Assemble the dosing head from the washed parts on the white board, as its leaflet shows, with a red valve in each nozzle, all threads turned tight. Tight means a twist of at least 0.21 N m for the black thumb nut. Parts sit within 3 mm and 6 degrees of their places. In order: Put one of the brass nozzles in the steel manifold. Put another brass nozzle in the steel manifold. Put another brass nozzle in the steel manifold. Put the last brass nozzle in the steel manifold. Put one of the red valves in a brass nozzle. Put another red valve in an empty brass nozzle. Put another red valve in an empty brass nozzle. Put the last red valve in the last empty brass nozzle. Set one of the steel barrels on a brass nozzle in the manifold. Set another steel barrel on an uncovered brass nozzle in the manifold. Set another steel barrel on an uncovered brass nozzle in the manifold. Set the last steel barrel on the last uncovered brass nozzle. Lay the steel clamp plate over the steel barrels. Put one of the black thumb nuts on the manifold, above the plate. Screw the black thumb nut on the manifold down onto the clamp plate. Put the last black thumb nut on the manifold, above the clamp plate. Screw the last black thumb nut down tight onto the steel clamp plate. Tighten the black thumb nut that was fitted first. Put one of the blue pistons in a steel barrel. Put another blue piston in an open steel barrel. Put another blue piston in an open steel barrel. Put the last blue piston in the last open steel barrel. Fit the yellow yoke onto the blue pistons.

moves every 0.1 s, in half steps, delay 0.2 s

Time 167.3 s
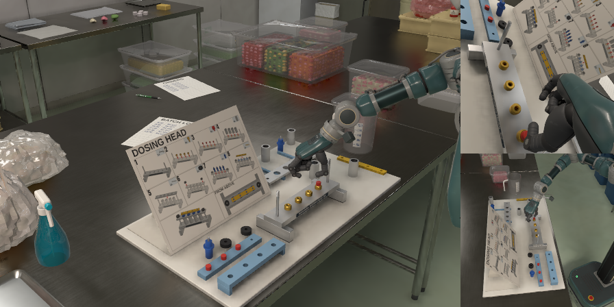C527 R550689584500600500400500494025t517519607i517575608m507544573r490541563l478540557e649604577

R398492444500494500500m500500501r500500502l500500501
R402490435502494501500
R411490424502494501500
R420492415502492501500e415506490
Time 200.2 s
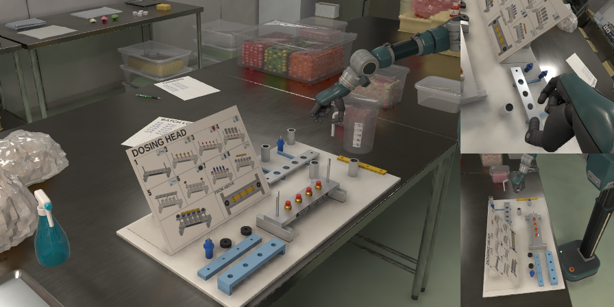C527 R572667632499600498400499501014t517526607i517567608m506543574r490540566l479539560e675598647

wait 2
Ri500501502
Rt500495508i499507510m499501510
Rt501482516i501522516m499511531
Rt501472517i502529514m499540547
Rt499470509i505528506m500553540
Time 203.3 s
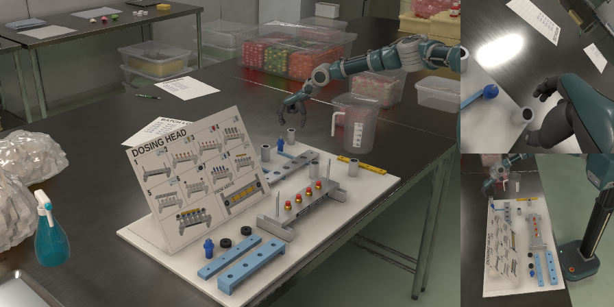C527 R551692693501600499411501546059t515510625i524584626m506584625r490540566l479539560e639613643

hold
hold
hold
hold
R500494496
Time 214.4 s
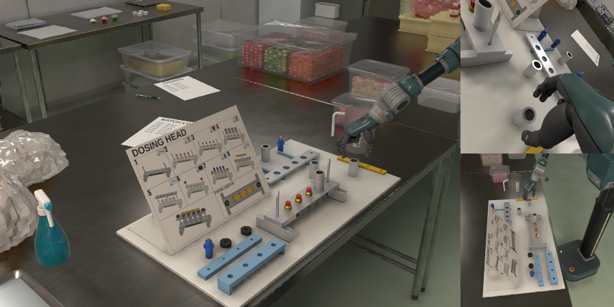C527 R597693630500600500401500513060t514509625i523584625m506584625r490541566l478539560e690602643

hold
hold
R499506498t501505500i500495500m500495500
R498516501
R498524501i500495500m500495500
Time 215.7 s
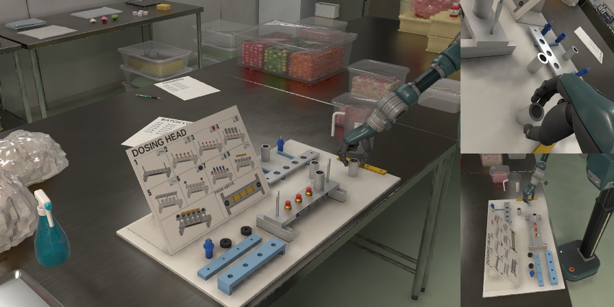C527 R597701631500600500401500513036t515520625i523571625m506570625r490541566l478539560e686604644

Rt500505500i500495500m500495500
Rt500505500i501500500m500495500
Rt500505499i500497499m500498499
Rt501513497i499494498m500495498r500500498l500500498
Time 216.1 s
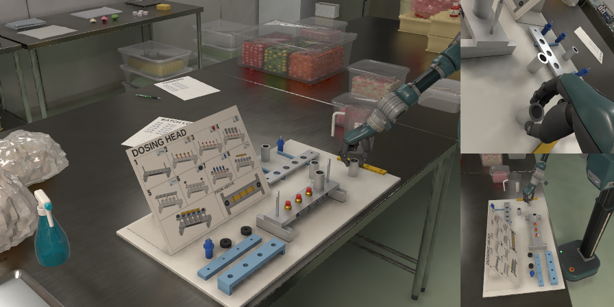C527 R597701631500600500401500513027t515524625i524566626m506565626r490541566l478539560e686604644

Rt501519494i498490497m499492496r500500497l501500497
Rt501518495
Rt501518495i499489497m500490496r500500497l501501497
Rt501518495i499488497r500500497
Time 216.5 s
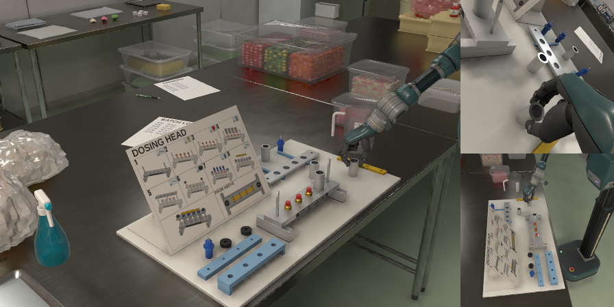C527 R597701631500600500401500513024t515526624i524566625m506565625r490541563l479539557e686604644

R501496497t501519495l500500498
R501486497m499490496r500500497l500500498
R498474497t502520494l500500498
R488462491t502521494r500501497l500501498
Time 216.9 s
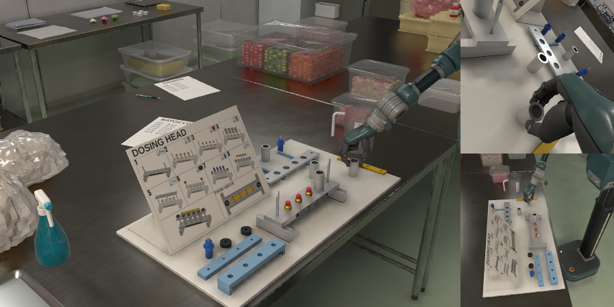C527 R597701631500600500401500513024t515526624i524565625m507565625r490540560l479540555e686604644

R472452484l500501498
R446448477t502522493i498488496m500490496e462488511
R423448470r499501499l500501499e437490515
R409452466502500499500
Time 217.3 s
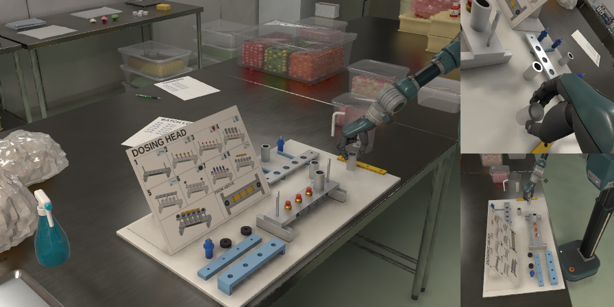C527 R593693629500600500401500513024t515526624i524565625m506564625r490541557l479541552e687603644

R409454462
R412452455t503522493r500501499
R418450447
R427450434e416484500
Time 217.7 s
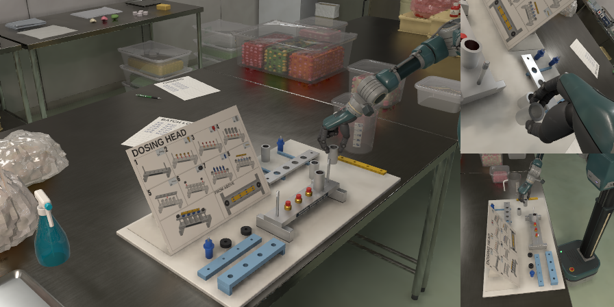C527 R575683623501600501401501513024t515526624i524565625m506564625r490542557l478542551e671601647

R435450425
R449450416
R463452408
R473456402
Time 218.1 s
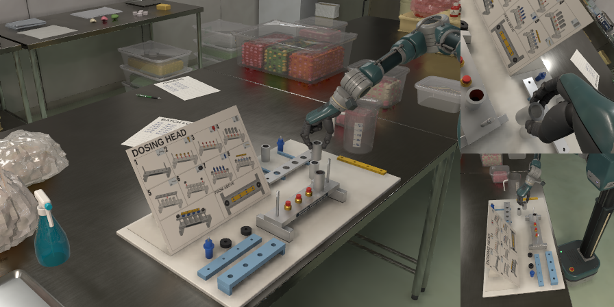C527 R560674610500600501401500513024t516526624i524565625m506564625r490543556l478542551e654598647

R480464398e421486478
R485486402
R485512411
R490544434
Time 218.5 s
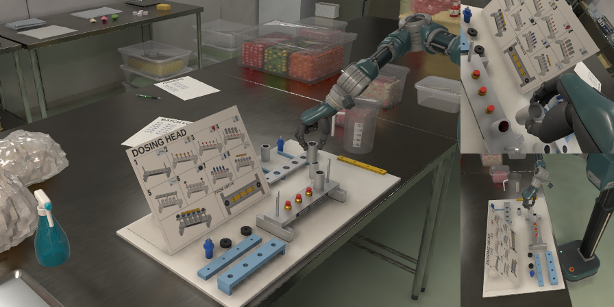C527 R554666590500600501401500513024t516526624i524565625m506564625r490543556l478542551e638597644

R494562459
R500562481e482536490
R502544492
R502522496
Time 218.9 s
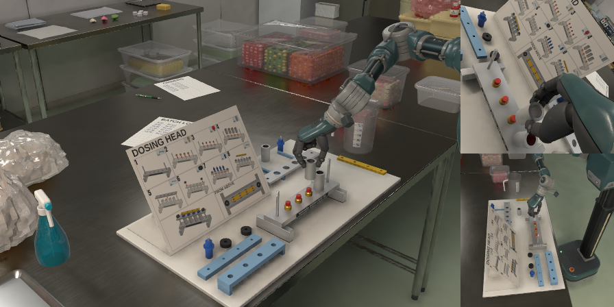C527 R552675578501600501401500513024t516526624i524566625m506564625r490543556l478542551e626602639

hold
hold
hold
R501500497
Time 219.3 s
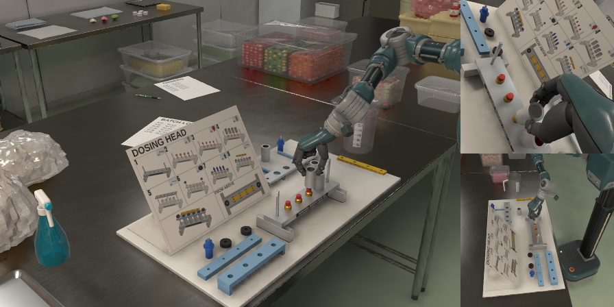C527 R552680578500600501401500513024t516526624i524566625m506564625r490543556l478542551e625606638

R499504498
R498508497
R500510496
R501510497
R501510497
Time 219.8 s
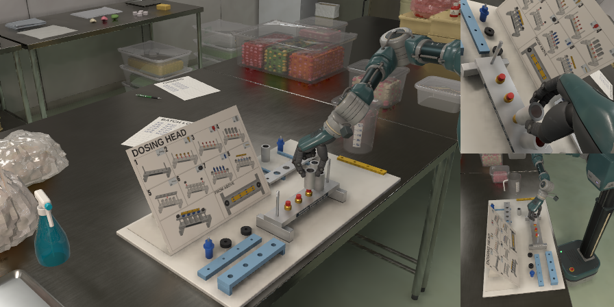C527 R552681578500600500401500513024t516526624i524566625m506564625r490543556l478542551e625606638

R501508497
R502510496498500501500
R501510497
R502510499
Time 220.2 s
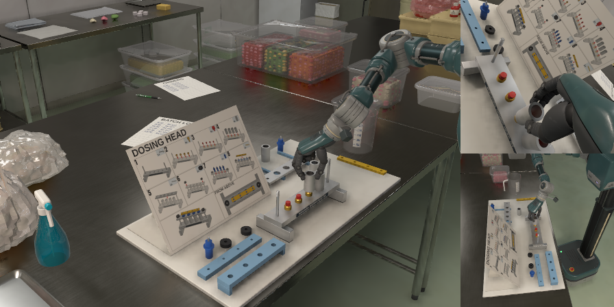C527 R552683578500600500401500513024t516526624i524566625m506564625r490543556l478542551e624608637

R501508497
R501508497
R501510497
R501510497
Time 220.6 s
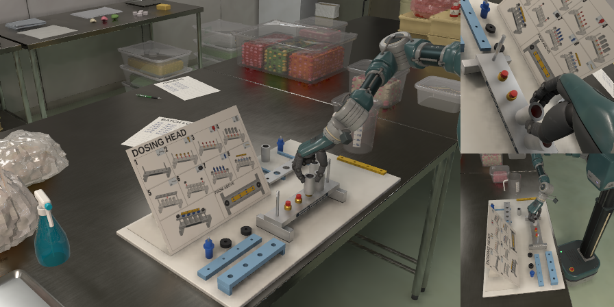C527 R552686578500600500401500513024t516526624i524566625m506564625r490543556l478542551e625610637

R502508496
hold
hold
hold
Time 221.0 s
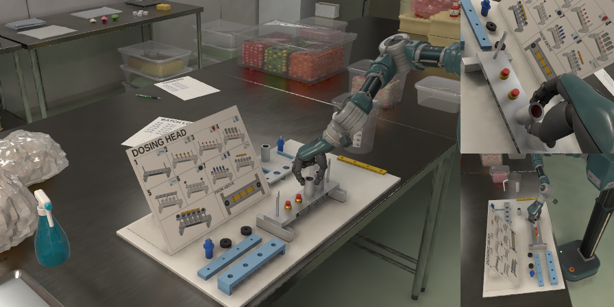C527 R552688578500600500401500513024t516526624i524565625m506564625r490543556l478542551e625611637

R501500497t501511497i499494498m500495498
Rt500501500i500499500m500499500
Rt500499500i500501500m500501500
R501500497t500499500i500502500m500502500
Rt500499500i500502500m500502500
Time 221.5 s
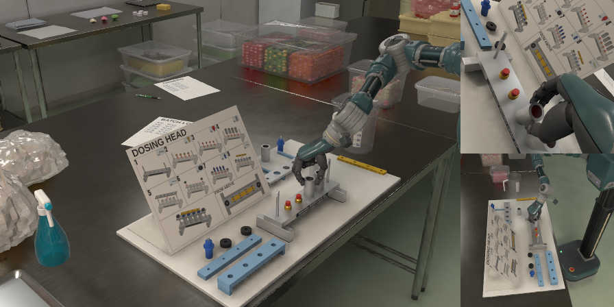C527 R552688578500600500401500513026t516524624i524566625m507565625r490543556l478542551e625611637

Rt500498500i500503500m500503500
Rt500492500i500508500m500509500r500500503l500498502
R501496497t500487500i500513500m500514500r500499504l500499503
R501480497t500488500i500513500m500514500r500498507l501498506
R502462499e504474507
R500454507i499504500r500501503l500500503e508464509
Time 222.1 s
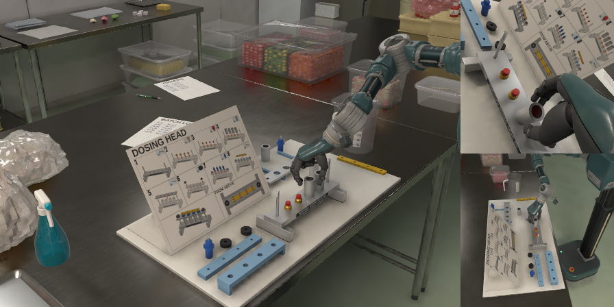C527 R552688578500600500401500513043t516517625i524575625m507575625r490542558l478540553e625611637

R498458520r500500502l500500502
R493474546r500500502
R491492573r500499502
R492508594l500500501
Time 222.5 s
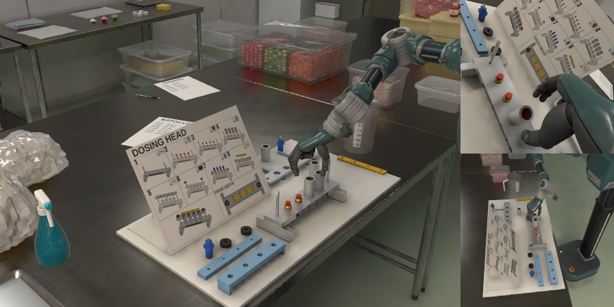C527 R552680580500600500401500513059t516509625i524584626m507584625r490542564l478540558e626605639

R495514604e556484522
R510516604
R525514602
R542516596
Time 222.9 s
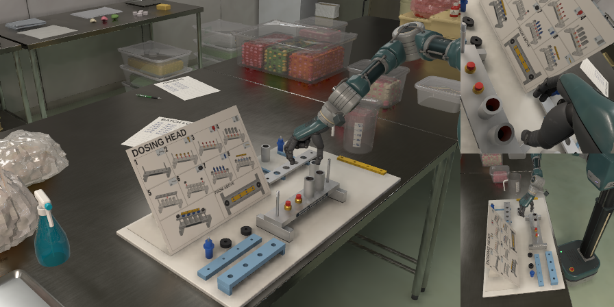C527 R550680598500600500401500513060t516509624i523584626m507584625r490541565l478539559e636603643

R551518591
R552530578e562496509
R545542562
R526544535
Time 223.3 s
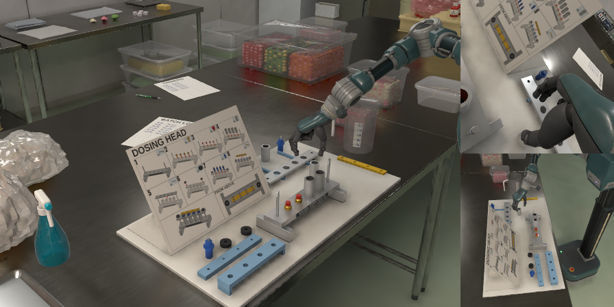C527 R557684618500600500401500513060t516509624i523584626m507584625r490541566l478539559e651601647

R513540513
R502522499
hold
hold
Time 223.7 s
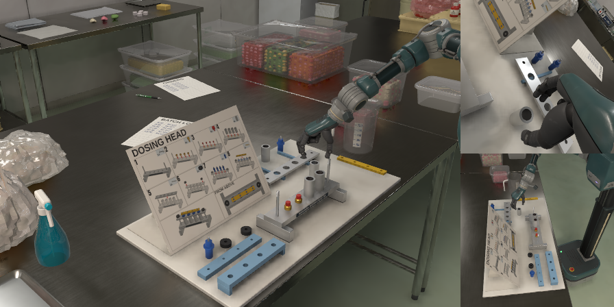C527 R564692628500600500401500513060t515509624i523584626m507584625r490541566l478539559e657603647

hold
hold
R501506497t499503500i500498500m500497500
R499514498t499505500i500495500m500495500
R499522498m500495500
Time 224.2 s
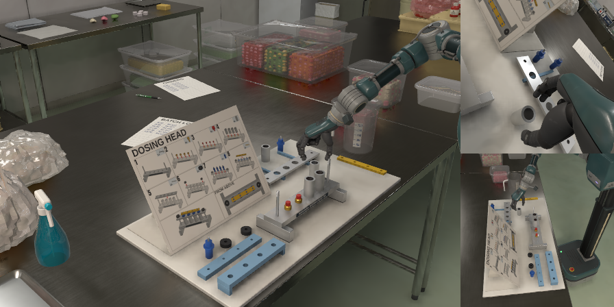C527 R564693627500600500401500513060t516509624i523584626m507584625r490541566l478539559e656604647

R501524497t500504500i500495500m500495500
R502522496t500504500i500495500m500495500
R502520496t500504500i500495500m500495500
R501512497t500504500i500495500m500495500
